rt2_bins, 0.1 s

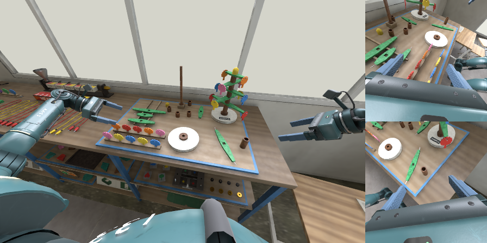R 517 -304 209, 42 51 -75, 78 -63 1, 110. L 512 429 174, 31 -81 -49, -93 -36 0, 110. Base. Camera 112 18 525, 75 16 -64, 21 -98 0

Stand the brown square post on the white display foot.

0 128 128 128 128 128 128 0 128 128 128 128 128 128 0 129 136 124
